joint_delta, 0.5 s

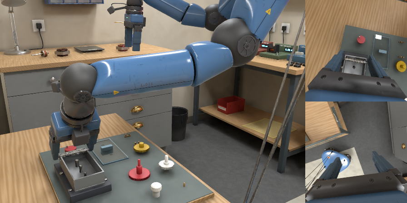R joints -1 31 87 2 -113 147, 619 -196 240, 8 2 -100, 56 -83 3, 94. L joints 27 24 62 31 -78 101, 603 362 70, 36 -39 -85, -73 -68 0, 75. Torso joints 796. Base. Camera 267 942 400, 22 -92 -31, -97 -23 -1

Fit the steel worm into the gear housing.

R500500499500500500500 L499503482500514494490 B500500500
